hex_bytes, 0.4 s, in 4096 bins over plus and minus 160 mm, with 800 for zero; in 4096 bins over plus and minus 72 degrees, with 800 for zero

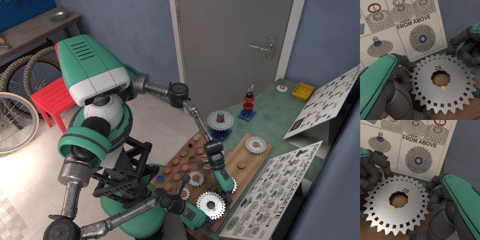R -5 971 365, 29 90 34, 71 3 -70, 41, tips 15 8 117, 15 85 118, 6 43 74, -10 40 66, -22 39 59. L 50 974 424, -33 89 -30, -72 -4 69, 41, tips 15 -8 117, 15 -86 117, 6 -44 74, -9 -40 66, -21 -39 60. Base. Camera 995, -8 74 67, 99 10 0

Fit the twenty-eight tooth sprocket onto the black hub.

80D7FD7E580080080093080080080080080080080080080080080080080080080080E8027E680080080091A8008008007FC7FC80D800800800800800800800800800800800800
